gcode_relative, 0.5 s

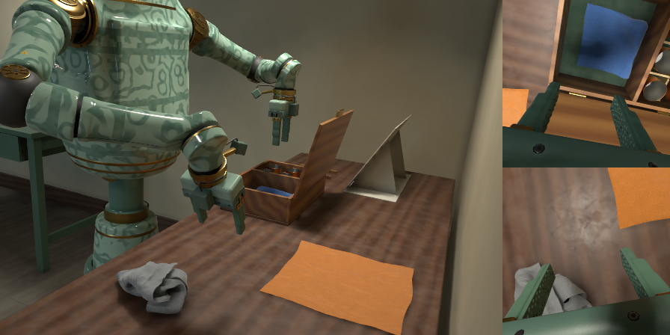R 427 -198 168, -2 44 -90, 100 0 -2, 78. L 341 297 240, 1 -1 -100, -1 100 -1, 61. Base. Camera 822 -898 516, -42 87 -28, 89 45 7

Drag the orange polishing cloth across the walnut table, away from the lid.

T1 G91 G1 X5.3 Y14.1 Z-6.0 A-0.5 B0.2 C-5.8 S75.2
M100 (base) -0.3 0.0 0.0
